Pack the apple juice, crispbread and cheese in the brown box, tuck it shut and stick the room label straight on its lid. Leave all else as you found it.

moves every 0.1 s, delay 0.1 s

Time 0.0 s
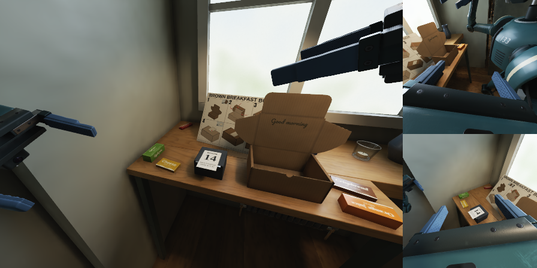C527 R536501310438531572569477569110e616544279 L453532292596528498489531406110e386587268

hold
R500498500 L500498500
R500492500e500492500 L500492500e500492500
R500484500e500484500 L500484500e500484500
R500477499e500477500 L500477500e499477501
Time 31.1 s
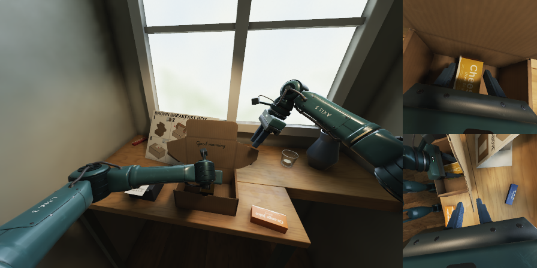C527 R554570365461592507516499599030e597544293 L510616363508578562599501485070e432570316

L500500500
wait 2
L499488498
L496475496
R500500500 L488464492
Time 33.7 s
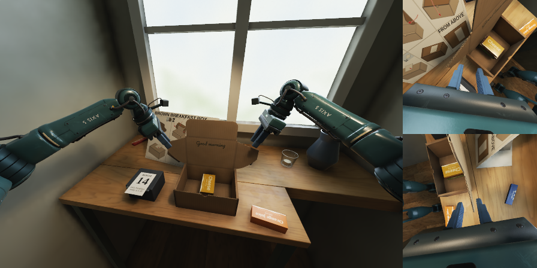C527 R554570365461592507516499599030e597544293 L468573368542589518531504405030e399547304

L497495513498518504500
L504498516498518504500
L510500518498518503500
L512502518499516503500
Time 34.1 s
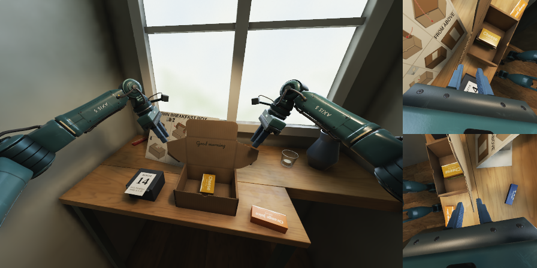C527 R554570365461592507516499599030e597544293 L466571373542591503504501400030e408545311

L510502515499513503500
L505501509500507502500
hold
hold
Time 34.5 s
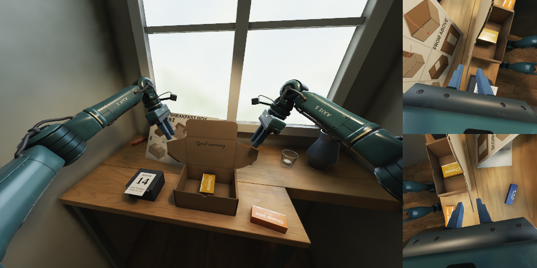C527 R554571365461592507516499599030e597544293 L470571379539592493485499401030e421542317

L500500500500500500500
hold
hold
R496510501 L504510499
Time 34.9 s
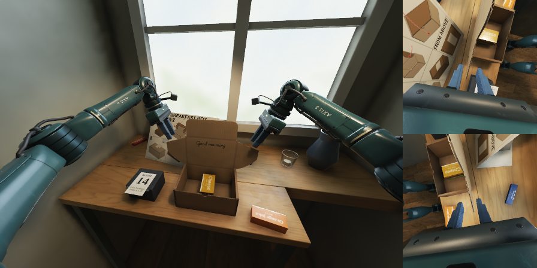C527 R554570365461592507516499599030e597544293 L470571379539592493485499401030e421541317

R493520502500500499500 L508519498
R491524503 L510523498499501500500
R492520502 L509519499
R495512501 L505512499500500500500
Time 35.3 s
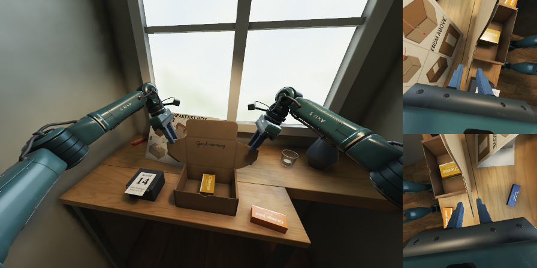C527 R551577365462592507516499599030e597547293 L473578379538592493484499401030e421545317

hold
R500500500
R500500500500500500470 L500500500500500500470
hold
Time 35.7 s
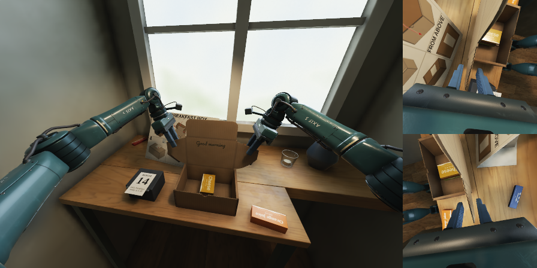C527 R550580366462592507516499599030e596548293 L474581379538592493484499401030e421546317

hold
R500500500
hold
hold
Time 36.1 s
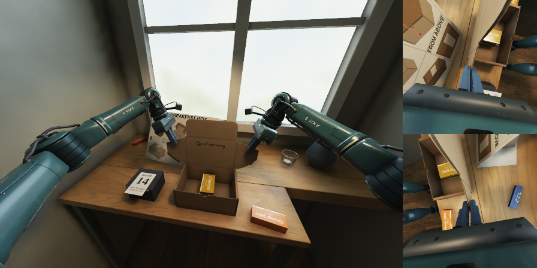C527 R550580366462592507516499599003e596548293 L474581379538592493484499401003e421546317

hold
hold
R500500499500503500500 L500500499500497500500
R499500497500506500500 L500500497500494500500
R499500495500510500500 L500500495500490500500
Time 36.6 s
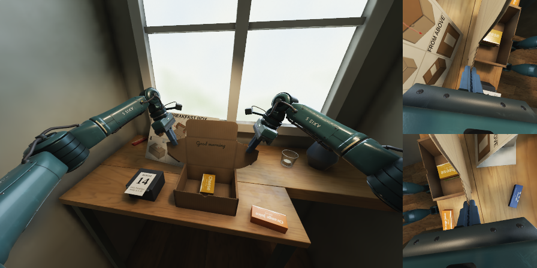C527 R550580365462592508519499598002e597548293 L474581378538592494487499401002e421546317

R498500494500514501500 L500500494499486500500
R498500494500517501500 L500500493499483500500e483498493
R497500493500518501500 L501500493499482500500
R497500494500518501500 L501500492499482500500
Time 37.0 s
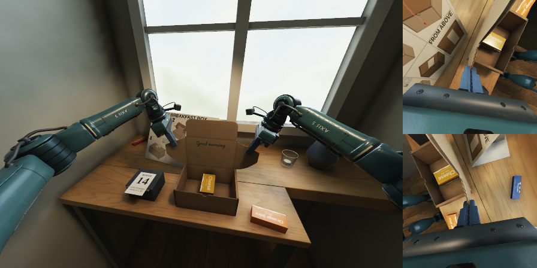C527 R549580363464592516539499592002e602550290 L474580376539592503508499400002e414547314

R496500494500519501500 L502500493499481500500
R495500494500519501500 L502500493500481500500
R495500494500519501500e506497496 L502500493500481500500
R495500495499518501500e504495497 L503500493499482500500e492500496
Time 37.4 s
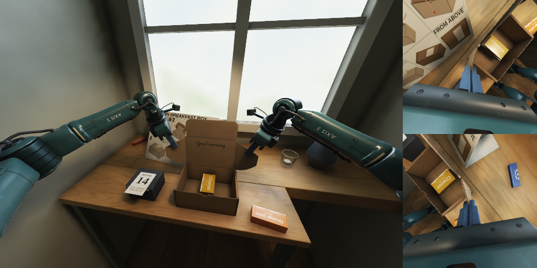C527 R547580360470592526563499578002e606550287 L475580373536592514535500406002e408547311

R495500496499518500500 L503500494499482500500
R494500496500518500500 L504500494499482500500
R494500496500519500500 L505500494500482500500
R494500496500518500500 L505500494500482500500
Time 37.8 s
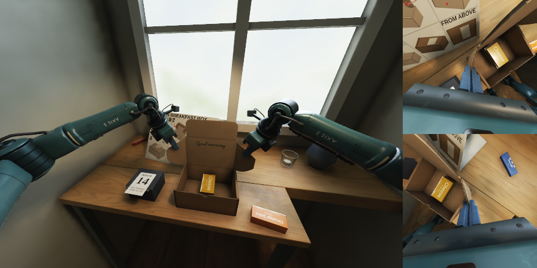C527 R545580358477592533581499558002e607549286 L476581371531592523559500419002e406547309

R494500496499518500500 L505500494499482500500
R493500497499519501500 L505500495499482500500
R493500497499518500500 L506500495499482500500
R493500498500518500500 L506500496500482500500
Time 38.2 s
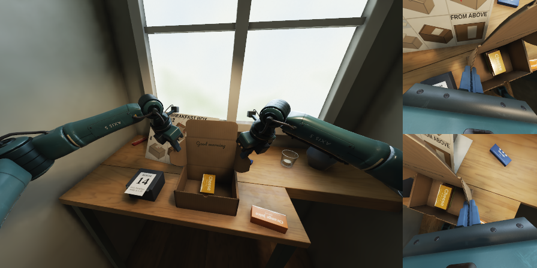C527 R542580357486592537594500534002e606548288 L478580369524592530578500438002e406546309

R493500498500518500500 L506500496500482500500
R493501497501518500500 L506501495501482499500
R493501496503518500500 L506502494503482499500
R493502496504518500500 L506502493504482498500
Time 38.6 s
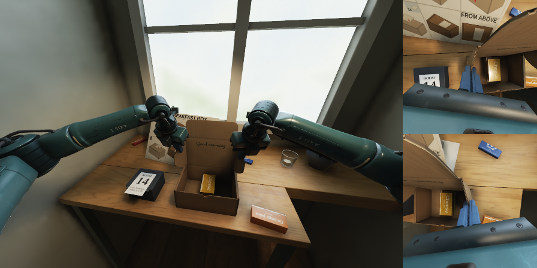C527 R539580355497591541600499509002e602547290 L481581367515592537592501461002e408545311

R493503495505517501500 L506503493505483498500
R493504493508515501500 L505505491507485497500
R493506491511513500500 L503506489510488497500
R494508489513509499500 L501509488513491496500
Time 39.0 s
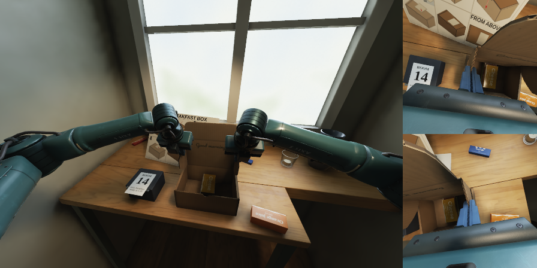C527 R536582353507586550599500485002e599547292 L483582363507587549599501484002e410546312

R496510488515506498500 L500510487515494496500
R497511487516503498500 L498512487516497496500
R498512487516501498500 L498513487516499496500e487512491
R498513488516501497500 L497514488516499497500e489513492
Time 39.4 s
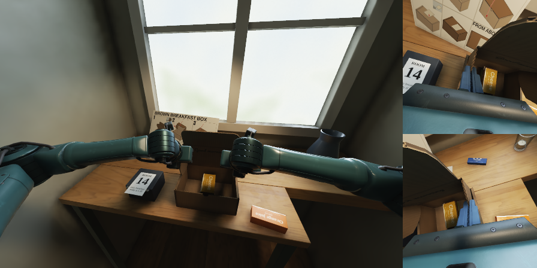C527 R535586348513571569598503478002e600551291 L483586358507572569600499491002e406550309

R498513489515501497500 L498513489515499497500e494514494
R498510492511500498500e499506500 L498511492511500498500
R499506495507500499500e498498501 L499507495507500498500
Re499496501 L499504498
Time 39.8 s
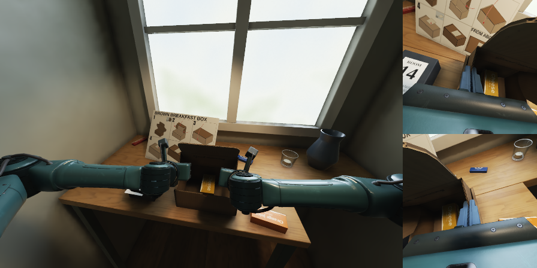C527 R534590344515555582598504479002e600555290 L482590354509556583600497491002e403556306

hold
R500500500
hold
L500501499500500500518
hold
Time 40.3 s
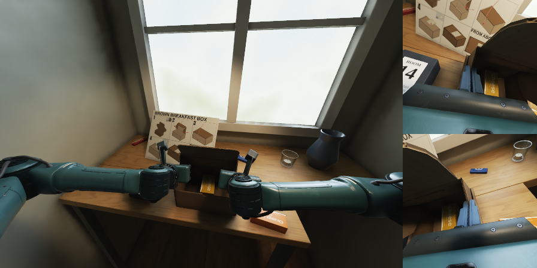C527 R534591344516554583598504479002e600555291 L482591354509554583600497491002e402557306

L500500500
hold
L499499499
L498494491
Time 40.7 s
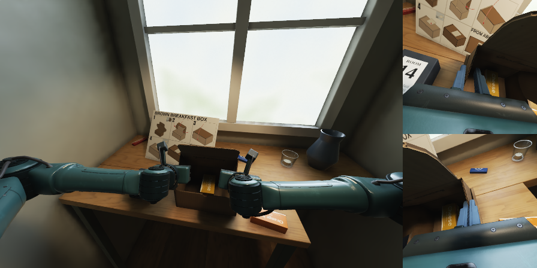C527 R534591344516555582598504479002e600555291 L482591354510554583600497491020e402557306

L497489484499500499510
L495488485494500495500
L492492491489500491500
L491495497487501489500
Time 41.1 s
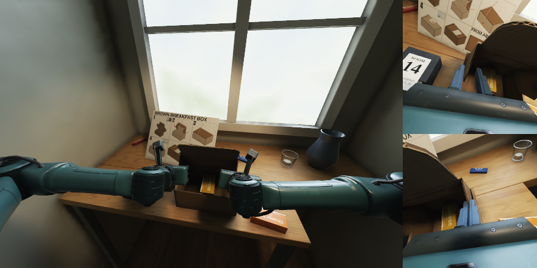C527 R534591344516555582598504479002e600555291 L481588349511557581599494491030e400555304

L491496500486501488500
L491496501486501487500
L491496501486501487500
L491496501486501488500
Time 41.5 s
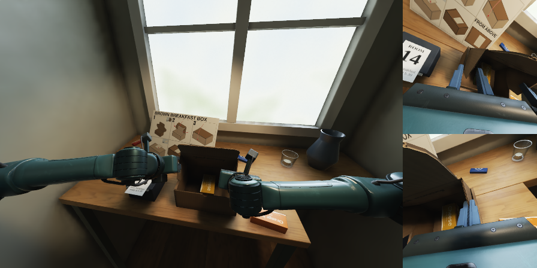C527 R534591344516555582598504479002e600555291 L477586348523569569596474493030e391552296

L491496501486500488500
L492496501486500488500
L492495501486501487500
L493495501486501487500
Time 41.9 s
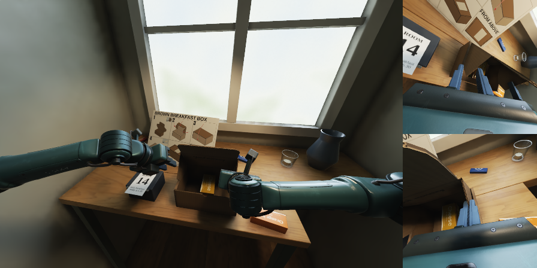C527 R534591344516555582598504479002e600555291 L473584348537576554590456500030e385550289

L494495500486501487500
L496495500486501488500
L497494500486501488500
L498494500486501487500e498497497
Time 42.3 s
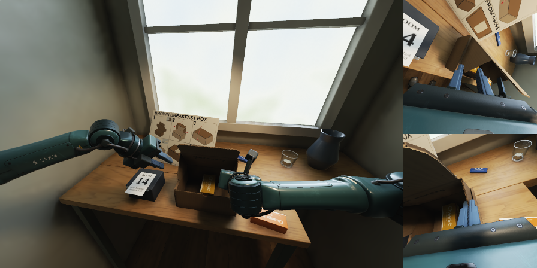C527 R534591344516555582598504479002e600555291 L471582349552577538580441509030e382550285

L500494499486500487500
L502493499486500488500
L503493500486501488500
L504493500486501487500
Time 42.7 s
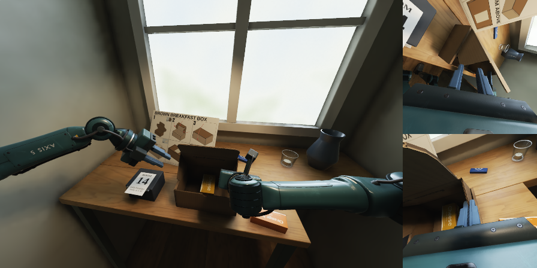C527 R534591344516555582598504479002e600555291 L470579348566572522568430523030e381549284

L504493500486501487500
L504492500486501487500
L504492500486501487500
L504493499486501488500
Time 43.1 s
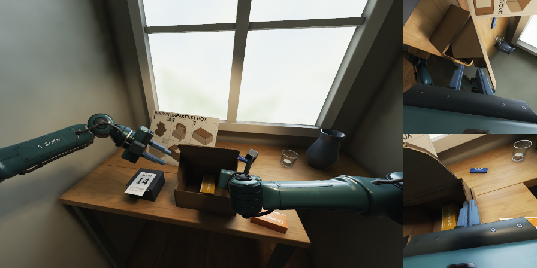C527 R534591343516555582598504479002e600555291 L472576348579560508554424537030e383551286

L504492500486501488500
L504492500487501488500
L504492501486500488500
L504491501486500488500
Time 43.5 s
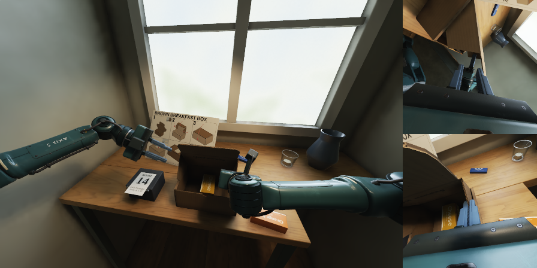C527 R534591343516555582598504479002e600555291 L474572348589545496541425552030e384554288

L504491501486501487500
L503492501486501487500
L502492501486501487500
L503491501486501488500
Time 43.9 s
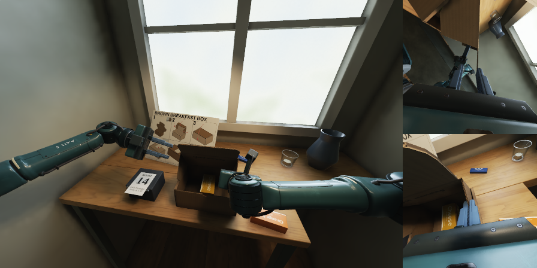C527 R534591343516555582598504479002e600555291 L475569349596526488527431567030e386558290

L503491501487501488500
L502492502488500489500
L502494501490500491500
L501496501494500495500
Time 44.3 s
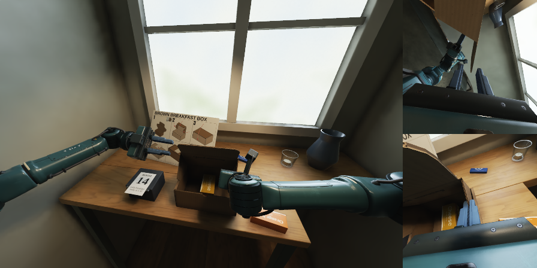C527 R534591343516555582598504479002e600555291 L477565349599506484516441579030e388561292

hold
hold
hold
L507500499
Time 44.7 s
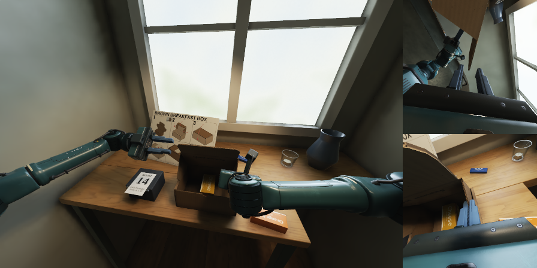C527 R534591343516555582598504479002e600555291 L477564350599501484514444582030e389562292

L514499498
L519499498
L519500498
L517500497
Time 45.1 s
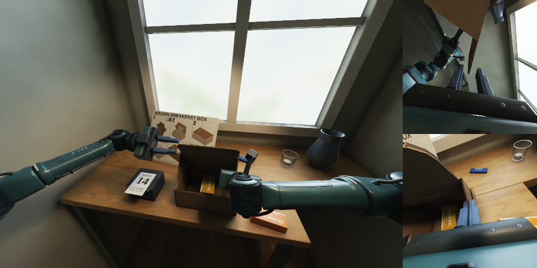C527 R534591344516555582598504479002e600555291 L483564349599501484514444582030e390563293

L514500497
L508500499
hold
hold
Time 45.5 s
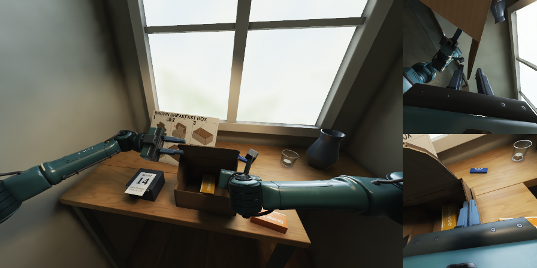C527 R534591343516555582598504479002e600555291 L488564348599501484514444582030e392564295

L499501500500500499470
hold
hold
hold
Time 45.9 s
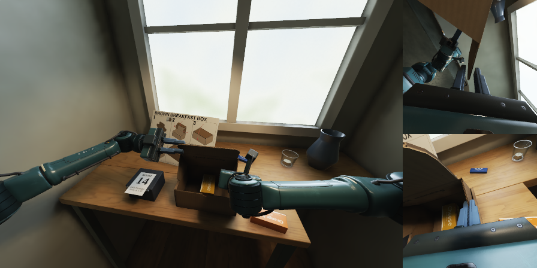C527 R534591343516555582598504479002e600555291 L488564348599500484513444582016e392564295

hold
hold
hold
hold
R500501500500500500518
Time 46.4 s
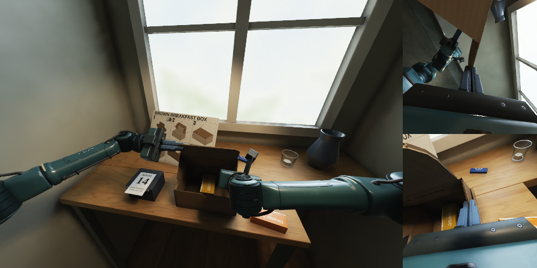C527 R534591343516555582598504479002e600555291 L488564348599500484513444582002e392564295

hold
hold
hold
hold
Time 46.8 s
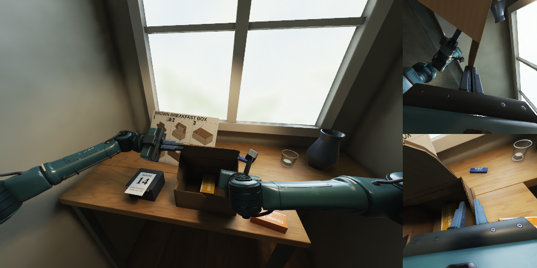C527 R534591343516555582598504479020e600555291 L488564348599500484514444582002e392564295

hold
R499496495
R497491487e497486503
R503487482500497499500e505478498
R516485483499493496500
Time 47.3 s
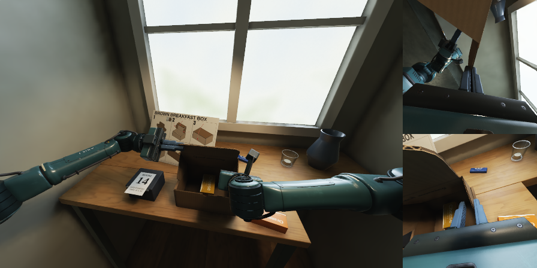C527 R533588340515555582598504479020e600552291 L488564348599500484514444582002e392564295

R529485486498489494500
R535486489498486493500
R534486491498485492530
R528484493498485491500
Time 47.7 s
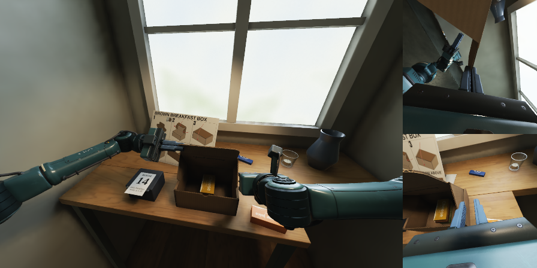C527 R545582334506556583600495496020e614545281 L487564348599501484513444582002e392564295

R520482494498485491500e529483462
R514481496497484492500e521484466
R509480498497484492500e514484472 L501501499501500500500
R504479499498485491500 L500501498503500500500
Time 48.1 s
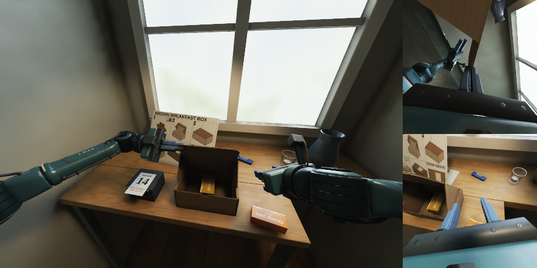C527 R553575332494558581597483519050e627539264 L488565348599501484513444582002e392564295

R501478499498485491500 L500503497507500499500
R500478499498484492500 L499504495511500498500
R499478499498484492500 L499506494515500497500
R499478499498484491500 L499507493517500497500
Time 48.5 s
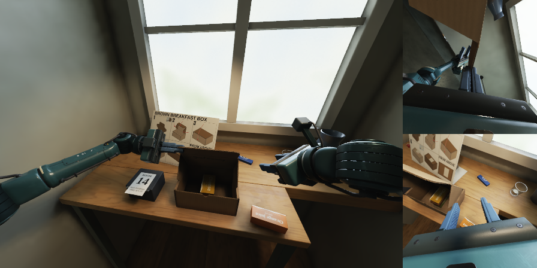C527 R554566332484562577587472541050e630533256 L487566347599501484512434574002e391565294

R499479499498485492500 L499507493517500497500
R499481499498487493500 L499508494517500497500
R500487499499491495500 L499508494518500497500
R500494500 L499509494518500496500
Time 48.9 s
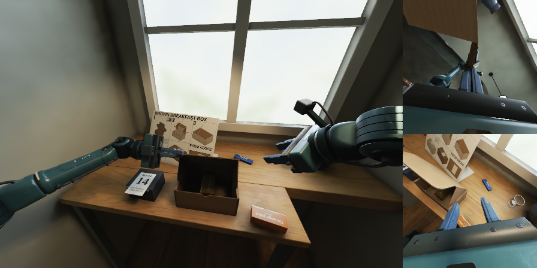C527 R554557331476566571573464558050e631529253 L487569344599501484510418556002e390567291

L499510494518500496500
L499510494518501497500e498503496
L499510495518501497500
L499510495517501496500
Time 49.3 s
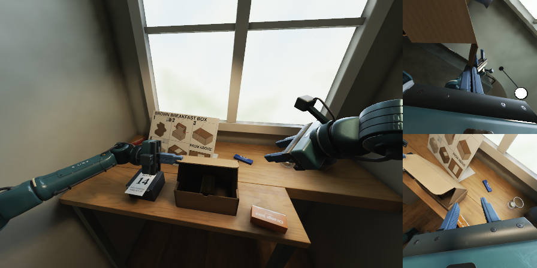C527 R554556331475566571572463559050e631529253 L486573341599501484506406532002e389569289

L499510495517500496500
L499511496518500497500
L500511497518500497500
L500511497518500496500
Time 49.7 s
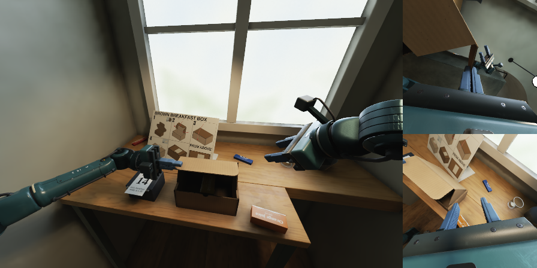C527 R554556331475566571572463559050e631529253 L486577339599501484503400507002e389572287

L500511497517500496500
L500511498517500496500
L500510499518500497500
L500510499518500497500
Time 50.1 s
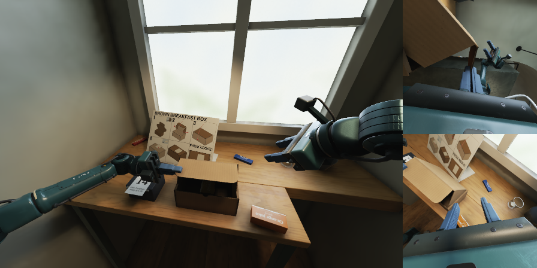C527 R554556331475566571572463559050e631529253 L486582338599501484498402482002e389575285

L500510499517501496500
L500510500517501496500
L500509501518500496500
L501509502518500496500
